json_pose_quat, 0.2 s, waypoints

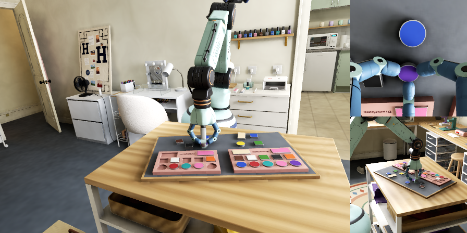R 39 -508 16, 0 0 -100, 98 -20 0, 25, tips 0 -22 133, 18 11 133, -17 10 133. Base. Camera 287 -1187 384, -44 84 -33, 89 44 -9
{"arm": {"position": [0.039, -0.508, 0.016], "rotation": [0.001, -0.773, -0.634, 0.000], "gripper": 0.025, "thumb": [0.000, -0.022, 0.133], "index": [0.018, 0.011, 0.133], "middle": [-0.017, 0.010, 0.133]}, "base": [0.000, 0.000, 0.000]}

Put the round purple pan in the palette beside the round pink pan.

{"arm": {"position": [0.039, -0.508, 0.015], "gripper": 0.009, "thumb": [0.000, -0.020, 0.131], "index": [0.013, 0.008, 0.129], "middle": [-0.012, 0.007, 0.130]}}
